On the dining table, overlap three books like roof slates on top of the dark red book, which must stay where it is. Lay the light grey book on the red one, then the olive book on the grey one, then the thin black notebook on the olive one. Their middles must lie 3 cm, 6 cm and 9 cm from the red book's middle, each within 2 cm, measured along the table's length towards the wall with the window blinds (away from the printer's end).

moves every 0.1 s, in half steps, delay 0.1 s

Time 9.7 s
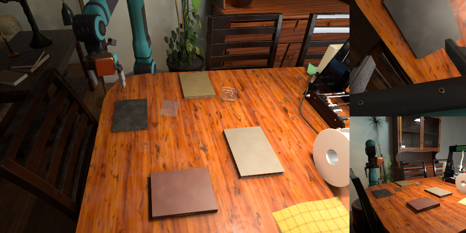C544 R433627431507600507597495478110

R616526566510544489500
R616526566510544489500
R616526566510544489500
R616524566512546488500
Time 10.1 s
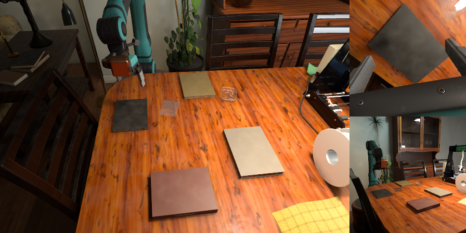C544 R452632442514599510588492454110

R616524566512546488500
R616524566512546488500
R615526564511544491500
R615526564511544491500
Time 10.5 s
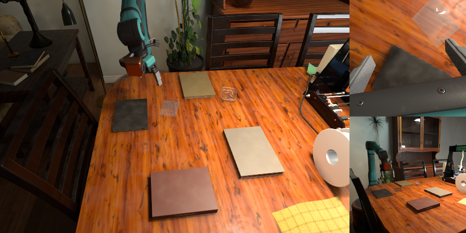C544 R471636452522597511572491432110

R615526564510544489500
R615524564510544489500
R615524564510544489500
R617524563510544489500
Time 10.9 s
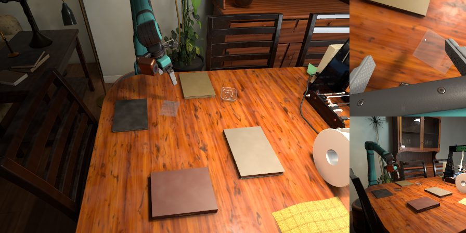C544 R491641463530595511552493415110

R616526561512544488500
R614524562512546488500
R610526560510542489500
R604532557508538490500
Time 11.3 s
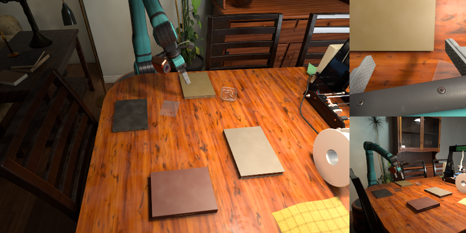C544 R512646475538592507525497403110

R590542549508530493500
R572554539504520495500
R552560529502510496500
R536558521
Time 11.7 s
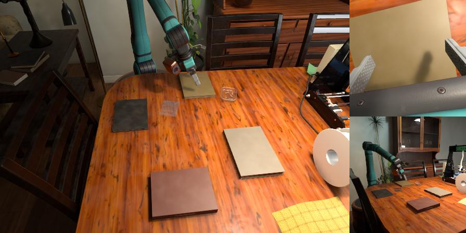C544 R524653482541591505512500401110

R523550514
R510538508
R502528503
R499524503
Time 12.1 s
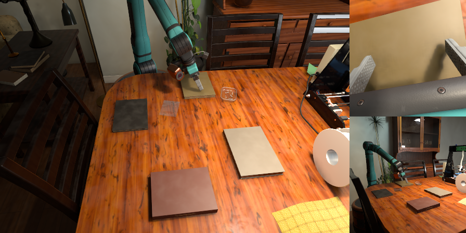C544 R528662484542591505511500401110

R500516500
hold
R500508500
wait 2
R500508504
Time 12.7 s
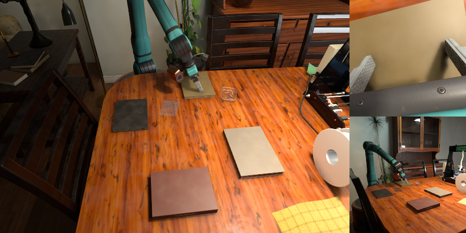C544 R528663484542590505511500401110

R498510515
R497510530
R496512549
R499512561
R508512568
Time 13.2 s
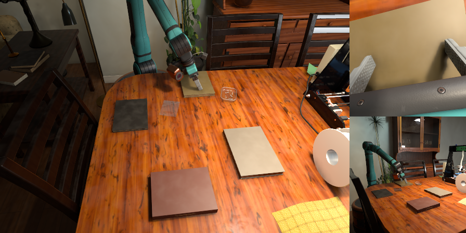C544 R528663488542590505511500401109

R517512567
R531512560
R542512552
R557512541
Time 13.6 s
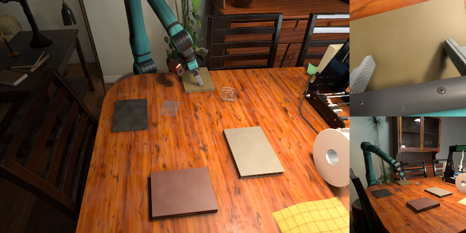C544 R530663498542591505511500401109

R570512531
R580512520
R585512514
R586512512
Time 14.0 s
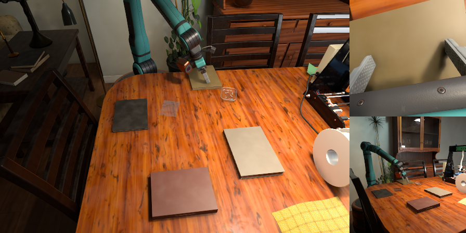C544 R541663502542591505511500401109

R588512511
R589512512
R589512512
R589512510
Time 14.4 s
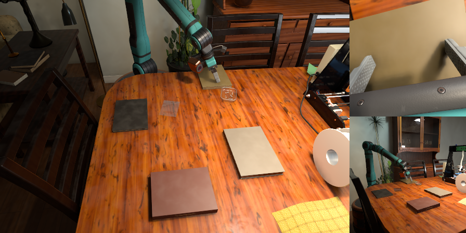C544 R554663504542591505511500401109

R587512509
R582512509
R571512509
R548512506
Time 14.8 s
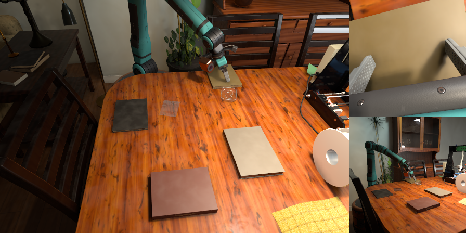C544 R567663505542591505511500401109

R526512505
hold
hold
R505484501
R505454497
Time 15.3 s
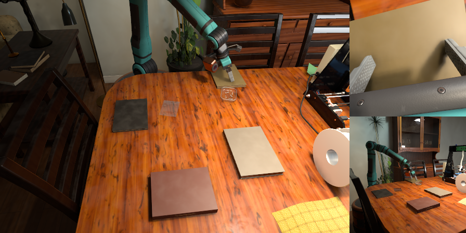C544 R572663505542591505511500401109

R504420472
R498400443
R496410411
R497434393
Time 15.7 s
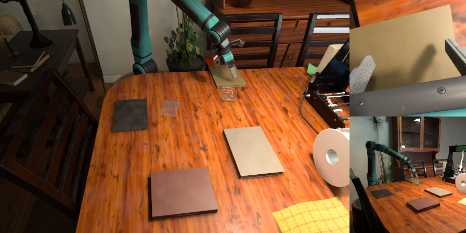C544 R573654502542591505511500401110

R498462375
R497484367
R499494361
R498498359
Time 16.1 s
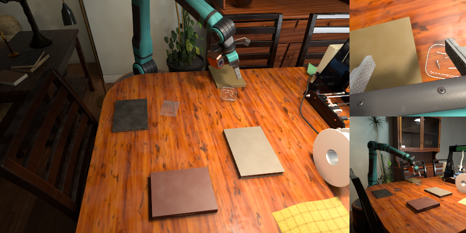C544 R573646482542591505511500401110

R498498359
R496500360
R496500360
R498500359
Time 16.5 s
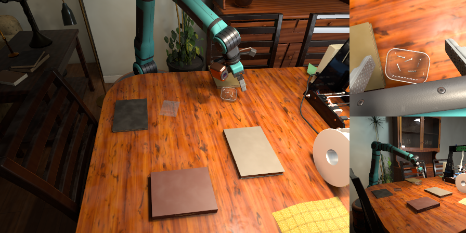C544 R573646455542591505512500401110

R498498359
R498500359
R496500360
R498500359
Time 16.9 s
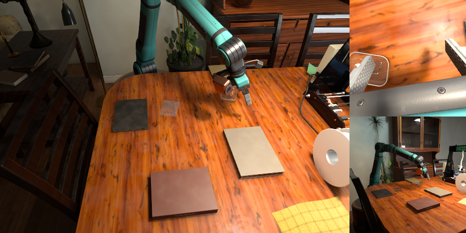C544 R573646435542591505512501401110

R498498359
R498498359
R498498359
R497500362
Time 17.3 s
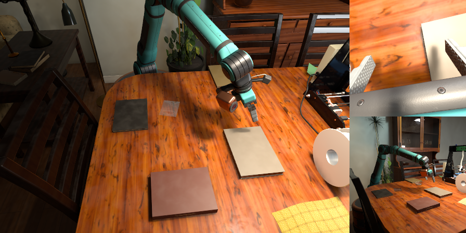C544 R573646411542591505512500401110

R498506368
R497514378
R498530399
R497546420
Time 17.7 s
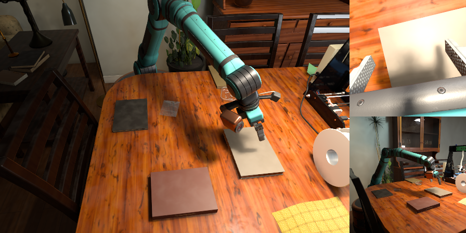C544 R573648388542591505511500401110

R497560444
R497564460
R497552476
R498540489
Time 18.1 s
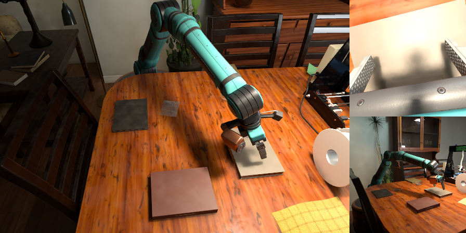C544 R573657376542591505511500401110

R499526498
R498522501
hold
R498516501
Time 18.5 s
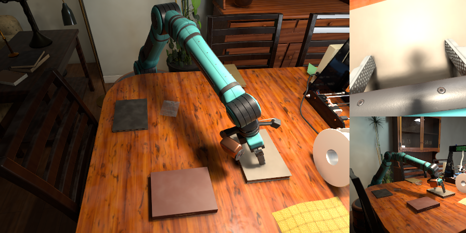C544 R573662375542590505511500401109

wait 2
R492516507
R484516516
R471516529
R456516543
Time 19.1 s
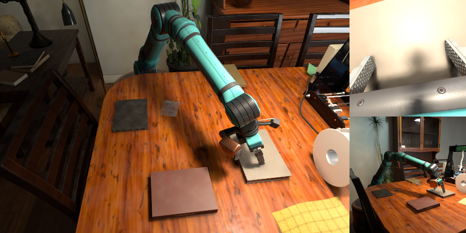C544 R572662376543590505511500401109

R442514558
R430514570
R420514580
R412514590
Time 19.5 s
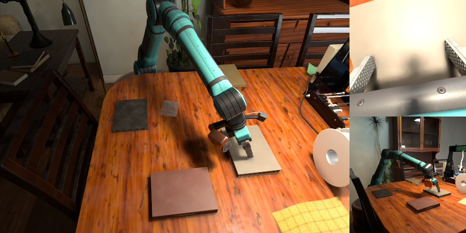C544 R563662384543590504510500401109

R406516596
R402516598
R404516601
R407516602
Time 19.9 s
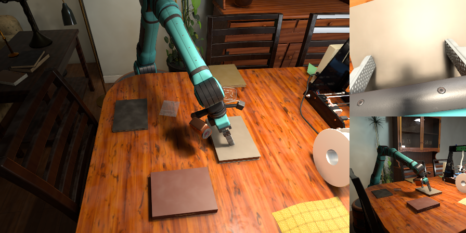C544 R548662399543590504510500401109

R412516606
R421516610
R433514614
R449514617
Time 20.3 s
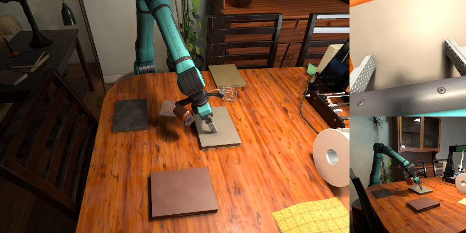C544 R533662417543590504510500401109

R463514618
R477516621
R484516621
R488516621
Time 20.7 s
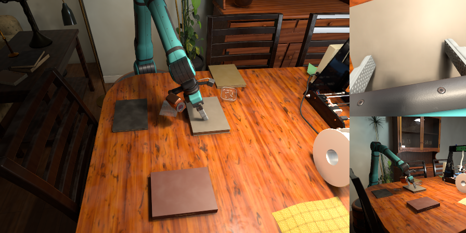C544 R528662436543590504510500401109

R488514621
R489514623
R489514623
R488514621
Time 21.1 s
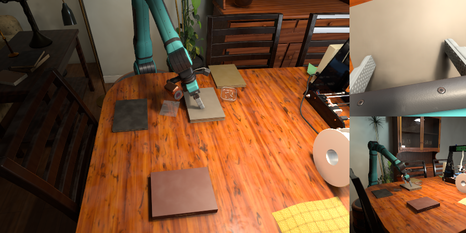C544 R526662452543590504510500401109

R488514621
R489514623
R488514621
R486514618
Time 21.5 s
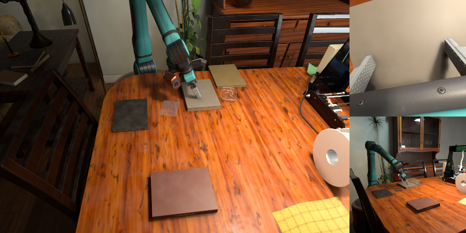C544 R524662471543590504510500401109

R476514608
R465514598
R450514584
R435514574
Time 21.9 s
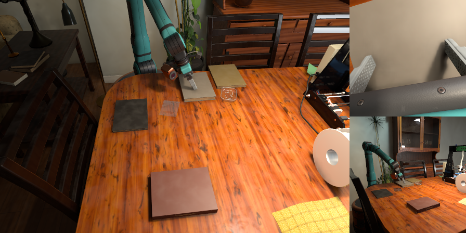C544 R519662489543590504511500401109

R416514562
R397514554
R382514545499500503500
R374514535499504503500
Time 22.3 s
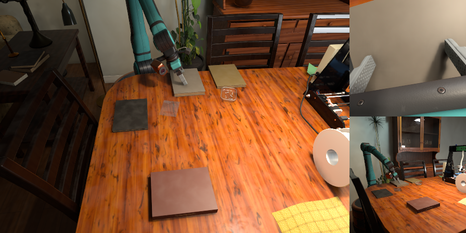C544 R506662497543590505511500401109

R369514527500508504500
R367512519500510504500
R367512512500512504500
R367512507500512504500
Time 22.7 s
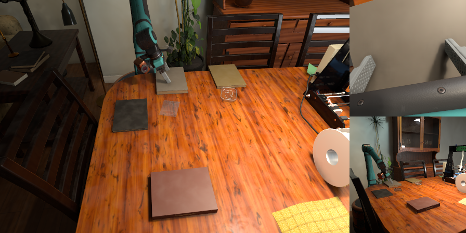C544 R482662500544590503506500400110

R368514502500514504500
R369514499500514504500
R369512494500514504500
R368512493500514504500
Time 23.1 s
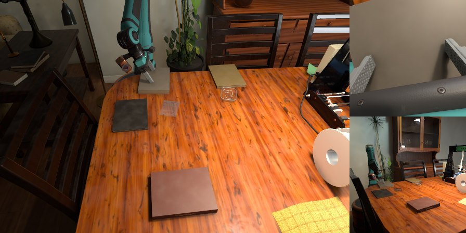C544 R461662500544590499498500400110

R370512489500514504500
R372512488500512504500
R377512485500512504500
R382512486500512504500
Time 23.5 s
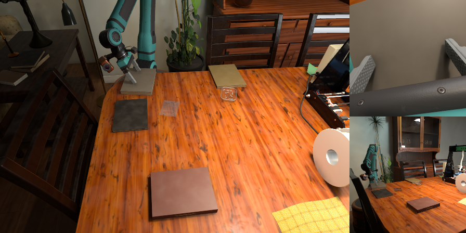C544 R443662498544590496492500400110

R392512490500512504500
R405512494
R430512495500506504500
R460512499
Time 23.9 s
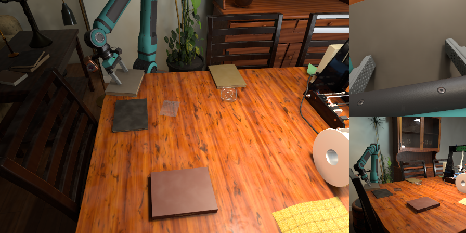C544 R425662496543590494486500401110

hold
R494512501
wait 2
R493512504
R486512508
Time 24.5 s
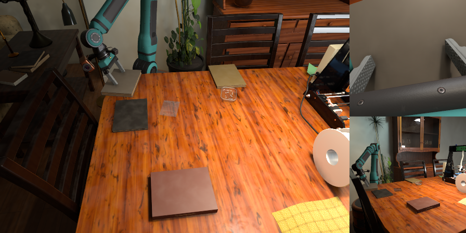C544 R422662495543590494485500401110

R479510512
R477510516
R480510514
hold
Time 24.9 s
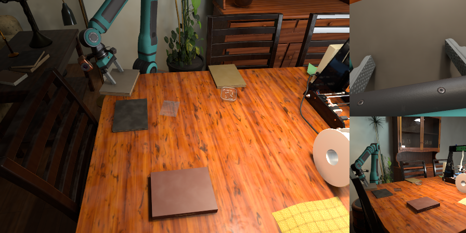C544 R419662497542590493485499401110

hold
R499510505
hold
hold
R493488504498494497500
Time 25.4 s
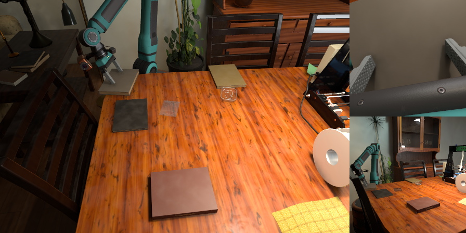C544 R419662497542590492485498401110

R487466501490488492500
R476456491481480488500
R468456482475476485500
R462470471471472482500
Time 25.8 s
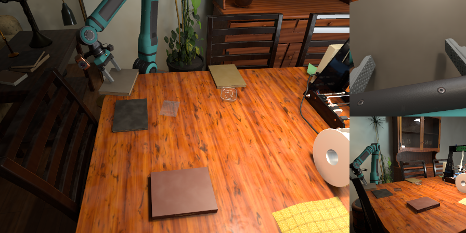C544 R417658497546588490491494401110

R457476467470470481500
R456482466470470481500
R454482467468470482500
R457484467468470482500
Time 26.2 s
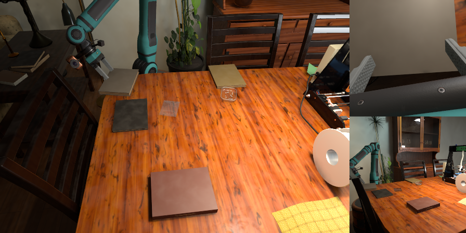C544 R409654491558580484508475403110

R459484471467470480500
R465490477467470480500
R475496485467470480500
R484504493467470480500
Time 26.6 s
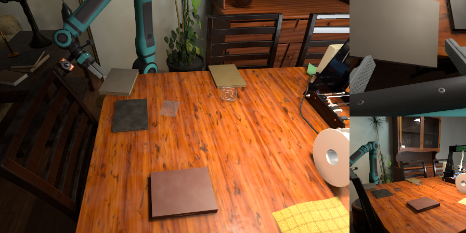C544 R402652486570569482520456413110

R495510503468468482500
R501516509468468482500
R506520515468470482500
R507522516469470479500
